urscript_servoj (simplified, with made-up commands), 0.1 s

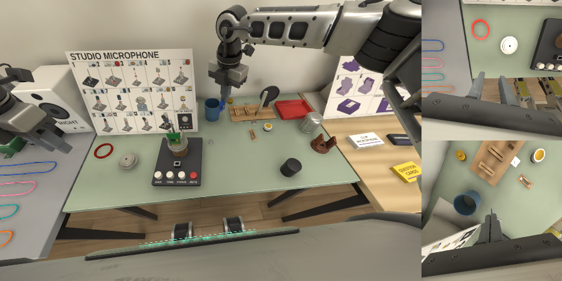R joints 96 23 -100 79 -83 83 -83, 513 -101 154, 0 0 -100, -68 -74 0, 0. L joints 108 83 -102 125 95 -94 27, 330 340 191, 0 0 -100, -26 -97 0, 30. Torso joints 374. Base. Head -6 55. Camera 112 -8 476, 57 -6 -82, -11 -99 0
right: servoj([1.6770, 0.4062, -1.7524, 1.3743, -1.4525, 1.4554, -1.4473])
right: rq_move(254)
left: servoj([1.8823, 1.4562, -1.7781, 2.1847, 1.6569, -1.6341, 0.4634])
left: rq_move(185)
set_torso([0.374])
set_base([0.000, 0.000, 0.0000])
set_head([-0.1052, 0.9599])

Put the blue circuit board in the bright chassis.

right: servoj([1.7078, 0.3388, -1.7361, 1.4619, -1.4274, 1.4629, -1.0164])
